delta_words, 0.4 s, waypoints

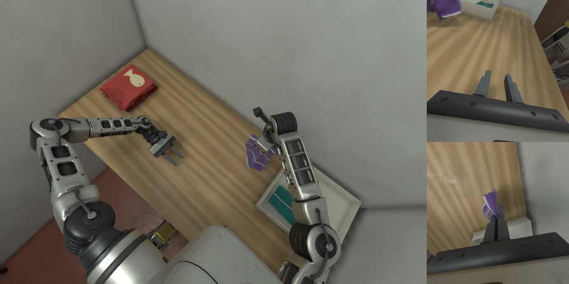R 238 658 241, 8 99 10, 69 -13 72, 4. L -93 817 214, 67 50 -55, -64 0 -77, 30. Base. Camera 1653, 7 94 35, 100 -8 0

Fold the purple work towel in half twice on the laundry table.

R down 7 away 2 ccw 3 close 4 L right 0
